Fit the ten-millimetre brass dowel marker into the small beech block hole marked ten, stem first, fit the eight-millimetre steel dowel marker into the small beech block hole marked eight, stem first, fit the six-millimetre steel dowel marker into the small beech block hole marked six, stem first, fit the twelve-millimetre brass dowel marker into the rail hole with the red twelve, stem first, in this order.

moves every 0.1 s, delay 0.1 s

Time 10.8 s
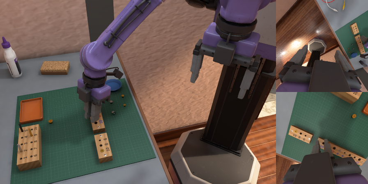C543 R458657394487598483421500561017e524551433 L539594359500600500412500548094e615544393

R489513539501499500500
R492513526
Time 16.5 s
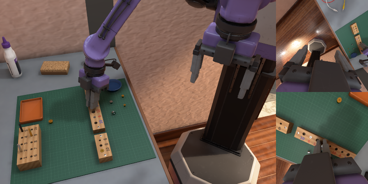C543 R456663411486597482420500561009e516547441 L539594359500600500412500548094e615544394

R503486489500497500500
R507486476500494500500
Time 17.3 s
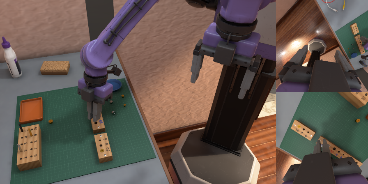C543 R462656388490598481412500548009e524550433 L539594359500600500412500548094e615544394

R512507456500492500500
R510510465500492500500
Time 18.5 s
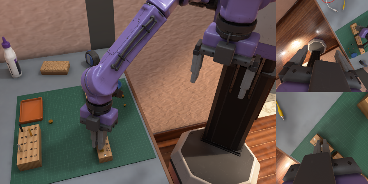C543 R467661368493598480406500535009e524562426 L539594359500600500412500548094e615544394

R500504500
R500505500
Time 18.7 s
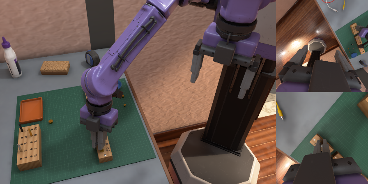C543 R467661368493598480406500535009e524563426 L539594359500600500412500548094e615544394

R500506500
hold
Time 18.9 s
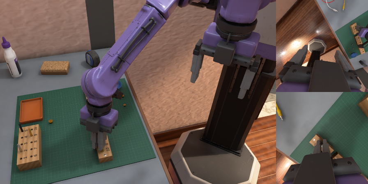C543 R467662368493598480406500535009e523563426 L539594359500600500412500548094e615544394

hold
hold
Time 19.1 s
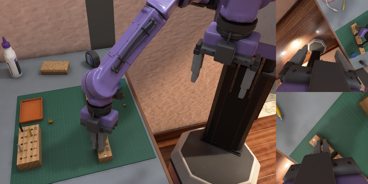C543 R467663368493598480406500535009e523564426 L539594359500600500412500548094e615544394

hold
hold
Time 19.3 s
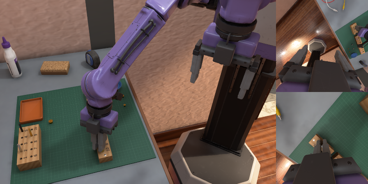C543 R467663368493598480406500535009e523564426 L539594359500600500412500548094e615544394

R500499500500500500510
R500500500500500500508
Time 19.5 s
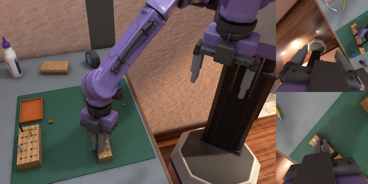C543 R467663368493598480406500535009e523564426 L539594359500600500412500548094e615544394

hold
hold
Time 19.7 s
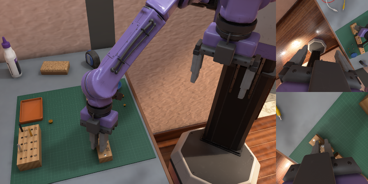C543 R467663368493598480406500535017e523564426 L539594359500600500412500548094e615544394

R500495500
R500487500e505494500
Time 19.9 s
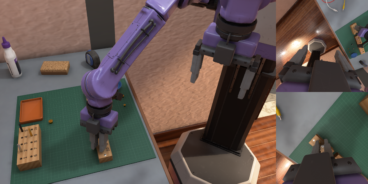C543 R467663368493598480406500535017e523564426 L539594359500600500412500548094e615544394

R498482506500501500500
R495484518500503500500
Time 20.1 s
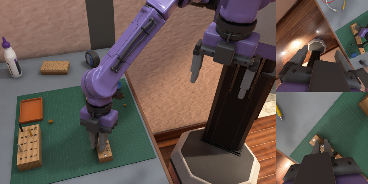C543 R467661367493598480406500535017e524563426 L539594359500600500412500548094e615544394

R491489532500506500500
R487493542500507500500
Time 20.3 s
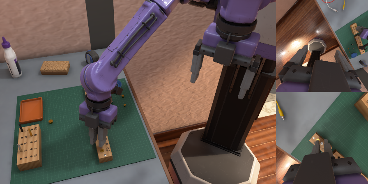C543 R466658370492598480407500536017e525560427 L539594359500600500412500548094e615544394

R485498547500507500500
R485503548501506500500
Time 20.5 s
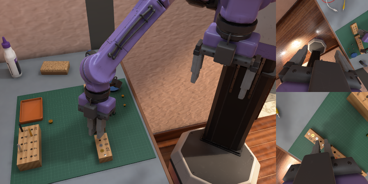C543 R464657377491598480409500541017e524555429 L539594359500600500412500548094e615544393

R487509544501507500500
R490512536501507500500
